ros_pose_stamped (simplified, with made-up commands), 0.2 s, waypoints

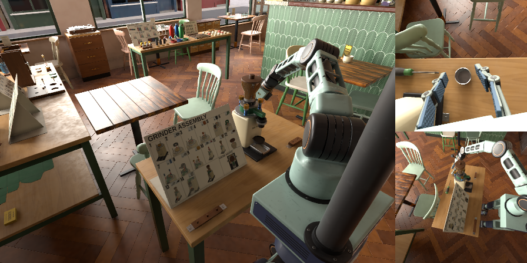R 641 -406 100, 48 13 -87, 26 -97 -1, 70. Base. Camera -136 486 734, 68 -46 -57, -58 -82 -3
pose: {position: {x: 0.6412, y: -0.4057, z: 0.1005}, orientation: {x: -0.959, y: -0.124, z: -0.252, w: 0.036}}
gripper: {position: 0.0700}
base: {forward: 0.0000, left: 0.0000, turn_left: 0.000}

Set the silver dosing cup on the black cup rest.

pose: {position: {x: 0.6423, y: -0.4048, z: 0.0747}, orientation: {x: -0.959, y: -0.124, z: -0.253, w: 0.036}}
base: {forward: 0.0004, left: -0.0009, turn_left: 0.001}
